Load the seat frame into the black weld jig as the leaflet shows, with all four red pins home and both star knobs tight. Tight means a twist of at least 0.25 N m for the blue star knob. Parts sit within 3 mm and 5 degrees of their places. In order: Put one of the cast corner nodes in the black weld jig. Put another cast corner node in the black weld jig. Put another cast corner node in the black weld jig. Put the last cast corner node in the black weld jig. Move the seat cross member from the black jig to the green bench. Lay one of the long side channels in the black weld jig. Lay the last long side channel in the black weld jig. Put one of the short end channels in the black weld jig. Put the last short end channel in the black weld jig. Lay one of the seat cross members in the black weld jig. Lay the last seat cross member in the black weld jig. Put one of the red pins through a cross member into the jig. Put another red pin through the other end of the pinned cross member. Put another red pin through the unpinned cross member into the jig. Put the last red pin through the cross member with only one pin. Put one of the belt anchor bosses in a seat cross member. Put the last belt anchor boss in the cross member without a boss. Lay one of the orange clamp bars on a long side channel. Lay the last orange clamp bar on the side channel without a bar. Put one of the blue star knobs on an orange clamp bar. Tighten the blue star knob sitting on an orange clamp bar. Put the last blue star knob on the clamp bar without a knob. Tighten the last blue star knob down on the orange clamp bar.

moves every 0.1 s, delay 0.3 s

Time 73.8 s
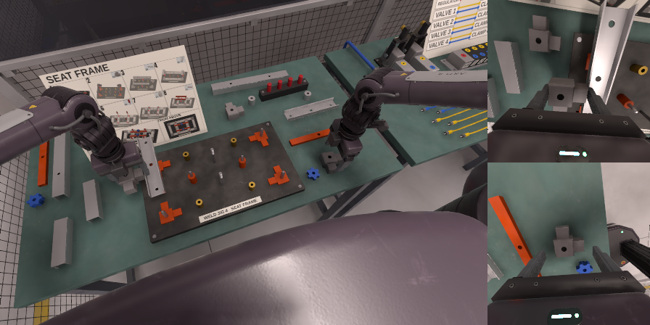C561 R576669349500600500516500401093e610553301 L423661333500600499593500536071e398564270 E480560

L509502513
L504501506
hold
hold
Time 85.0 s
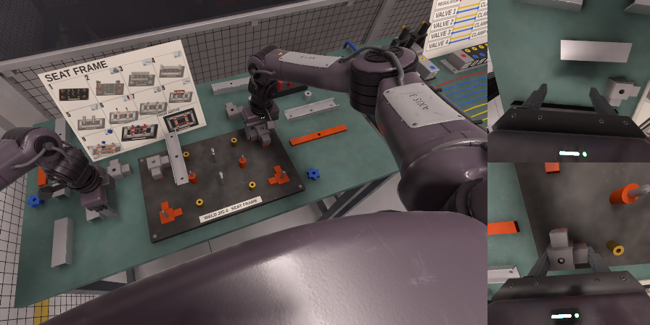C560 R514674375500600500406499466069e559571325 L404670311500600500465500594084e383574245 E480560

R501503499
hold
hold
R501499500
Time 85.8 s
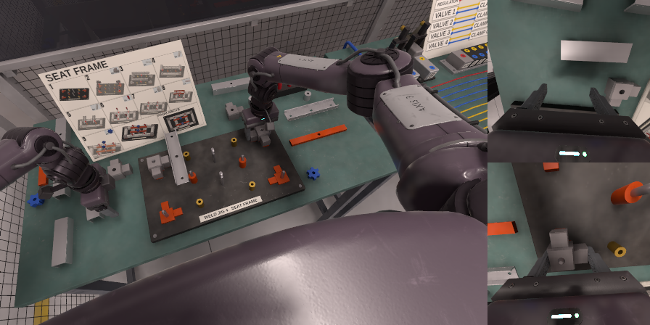C560 R514675375500600500406500466069e558571325 L404670311500600500465500594084e383574245 E480560

hold
hold
L501499499
R501498498
hold
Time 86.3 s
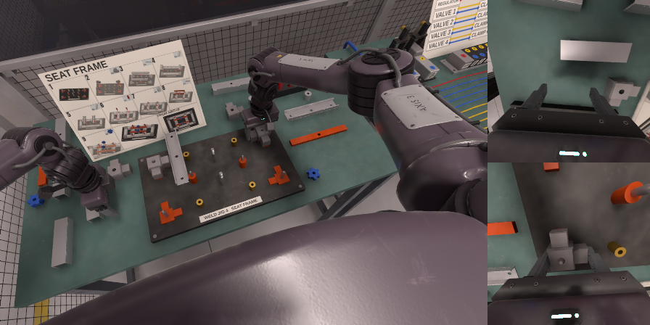C560 R514675375500600500406500466069e559571325 L404670311500600500465500594084e383574245 E480560

hold
hold
R501499498500500500513
hold
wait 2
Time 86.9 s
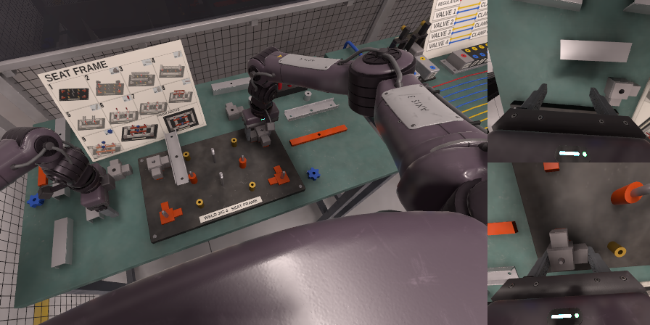C560 R514675375500600500406500466069e559571325 L404670311500600500465500594084e383574245 E480560

R501498499
R501494499
R500487499
R501479499
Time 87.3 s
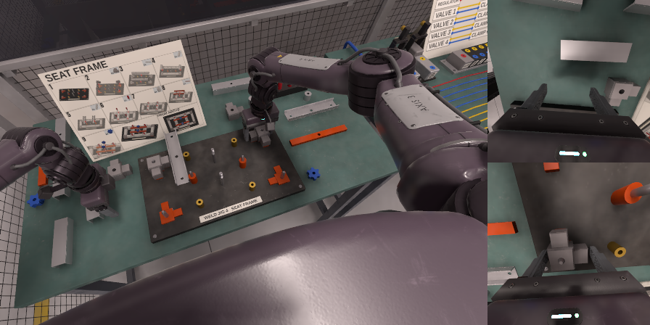C560 R514674375500600500406500466082e559571325 L404670311500600500465500594084e383574245 E480560

R501473499500500500512
R498475498
R494482498
R486492498
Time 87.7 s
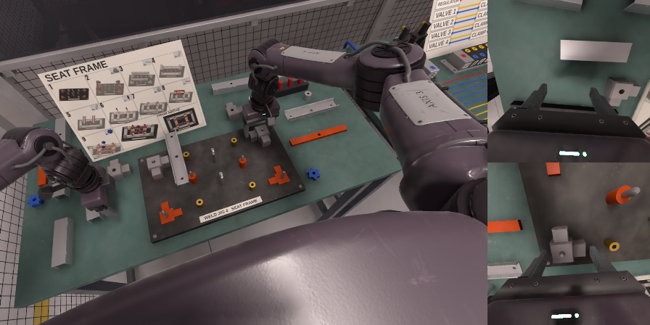C560 R514666375500600500406500466082e562567326 L404670311500600500465500594084e383574245 E480560

R479499499
R480502500
R485503500
R492502499
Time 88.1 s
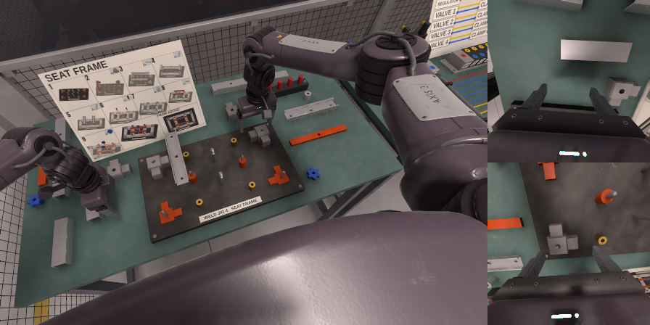C560 R508662375500600500406499466094e558566326 L404670311500600500465500594084e382574245 E480560

hold
hold
hold
hold
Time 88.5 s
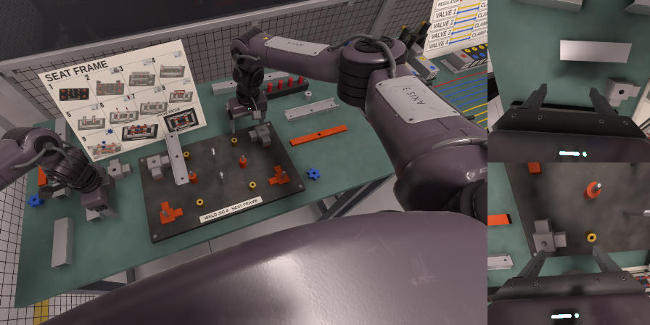C560 R504663375500600499406500466094e553567326 L404670311500600500465500594084e383574245 E480560

B502500500
B508500500
B517500500
B525500500
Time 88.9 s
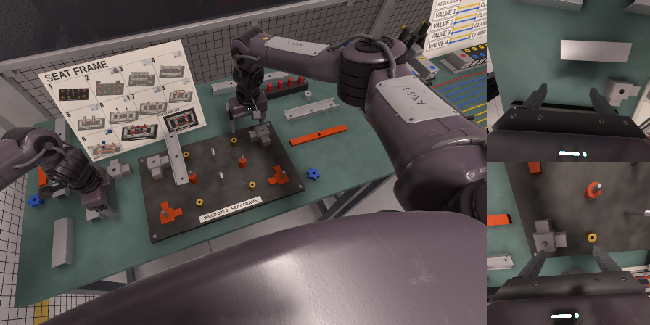C560 R504663375500600500406500466094e553567327 L404670311500600500465500594084e383574245 E480560

B532500500
R500501501 B537500500
B539500501
B539500501
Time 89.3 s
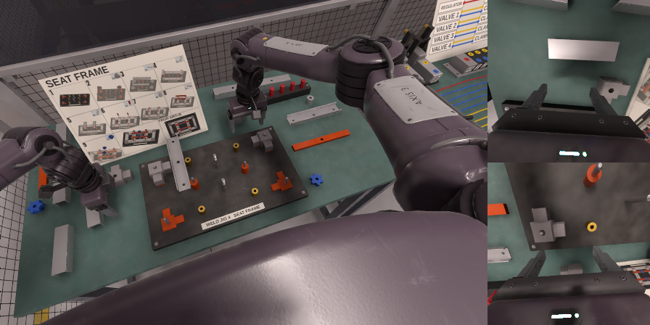C560 R504663376500600500406500466094e552567327 L403670312500600500465500594084e383574246 E480560

B535500500
B530500500
B523500500
B514500500
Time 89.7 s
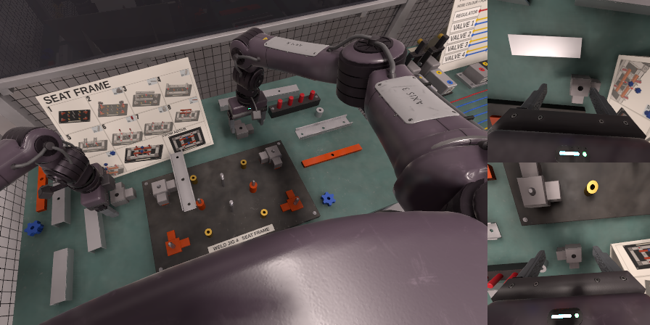C561 R504663375500600499406500466094e554567325 L404670310500600500465500594084e383574244 E480560

hold
R502498496
hold
hold
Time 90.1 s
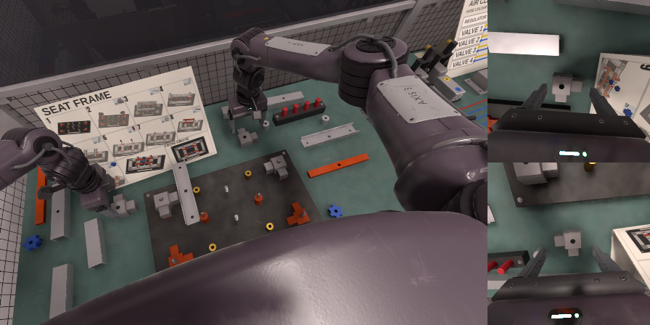C561 R504663374500600499406500466094e554567325 L404670310500600500465500594084e383574243 E480560

hold
hold
hold
hold
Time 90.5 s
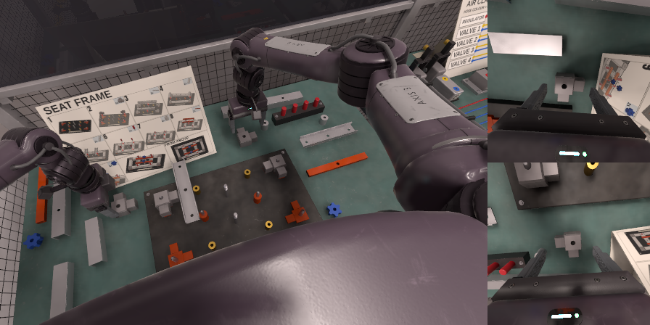C560 R504663376500600500406500466094e553567327 L404670311500600500465500594084e383574245 E480560

hold
L503505498500501500500
L504512499
L503518499500501500500
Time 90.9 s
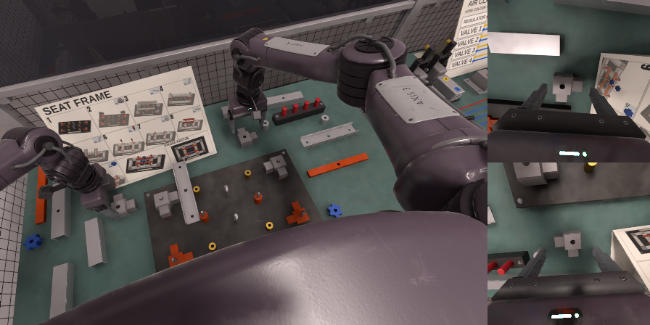C560 R504663375500600500406500466094e553567326 L404670311500600500465500594084e383574245 E480560

L501521499
L500518499
L501513499
L501506499
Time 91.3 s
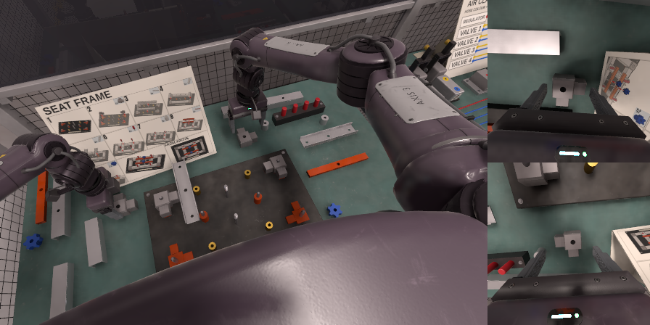C560 R504663375500600500406500466094e553567326 L405678311500600500466500594084e385577246 E480560

hold
hold
L501499499500500500460
L501499499500500500460
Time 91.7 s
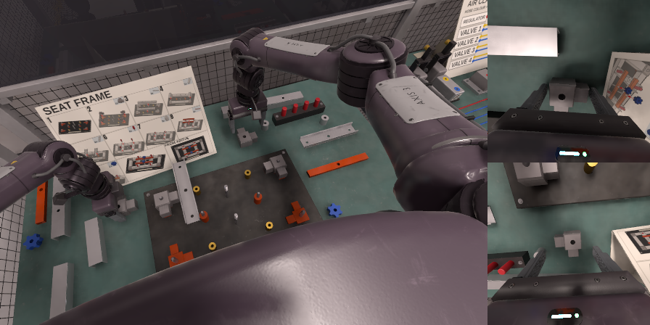C560 R504663375500600500406500466094e553567326 L405681311500600500466500594084e386579246 E480560

L501499499500500500460
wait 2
L501499499500500500460
L501497499500500500490
L501491499500500500490
L501482499501500500490
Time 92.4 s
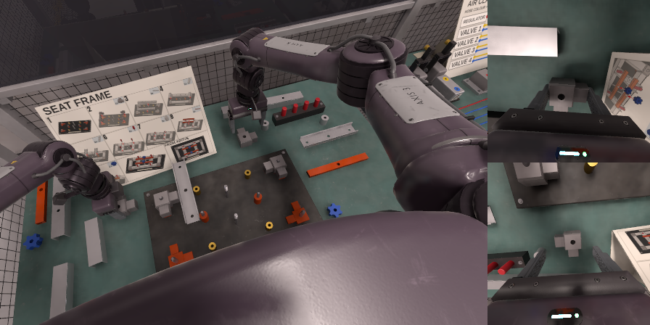C560 R504663375500600500406500466094e553567326 L405681311500600500466500594069e386579247 E480560

L504477496
L509475493500500500500
L515477488
L521480484
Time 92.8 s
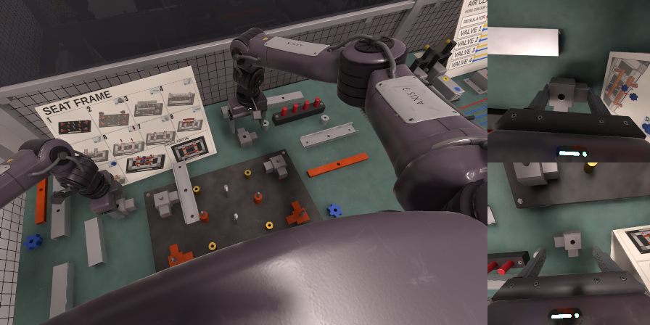C561 R504663375500600500406500466094e553567326 L405675310500600501466499594068e384577244 E480560

L528482479e496495496
L533484474e496490499
L537487471e498492501
L540490469e500492505
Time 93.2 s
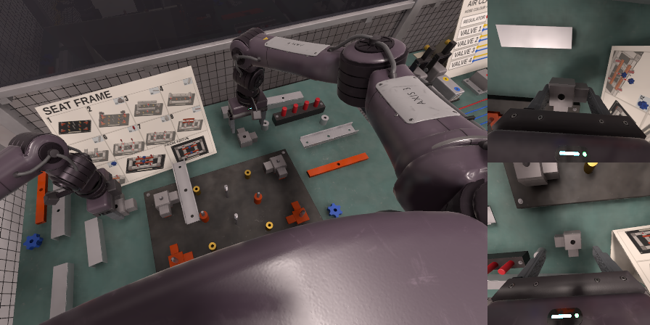C560 R504663375500600500406500466094e553567326 L414667303500600500466500594068e381574241 E480560

L541493468e501492509
L540495468e504495513
L540497468e506497516
L540498470e510498521
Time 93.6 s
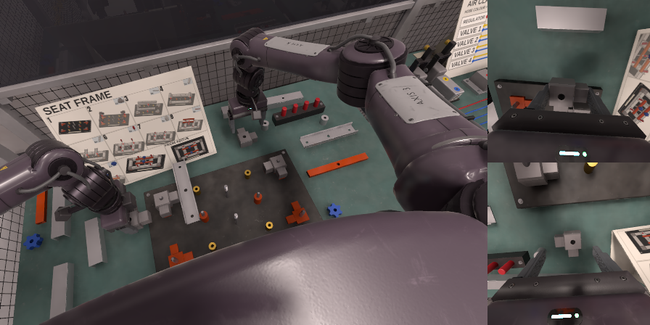C560 R504663375500600500406500466094e553567326 L431663291500600501466499594068e380570242 E480560

L536498473e511496523
L530499476e511498521
L521500482e510501515
L514500487e508499512
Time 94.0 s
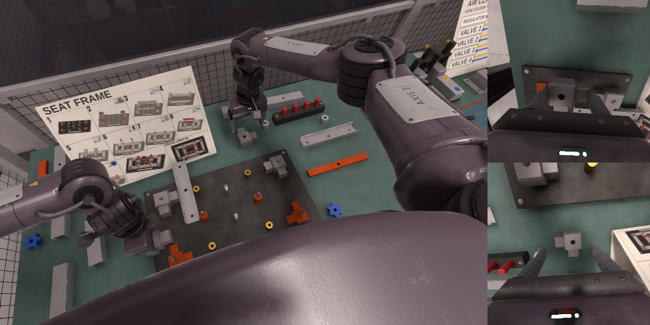C560 R504663375500600500406500466094e553567326 L447662278500600500466500594068e384569250 E480560

L507499493
hold
hold
L501499499
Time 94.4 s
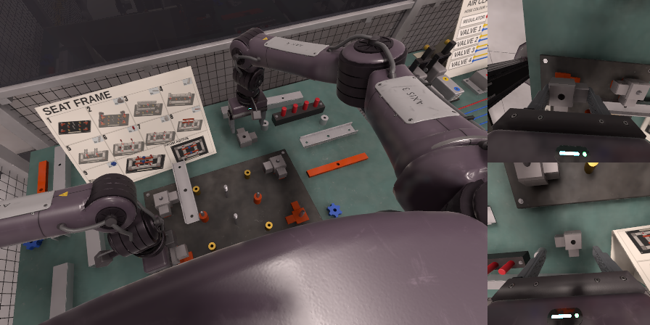C560 R504663375500600500406500466094e553567326 L454662272500600500466500594068e387569256 E480560

L501500500
L501502500
L501503500
L501504499
L500504499
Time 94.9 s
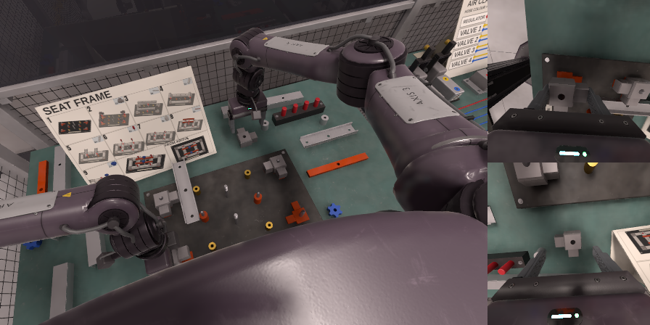C560 R504663375500600500406500466094e553567326 L454663273500600500466500594068e387569256 E480560

L500504499
L500504499
L501505499
L501504499
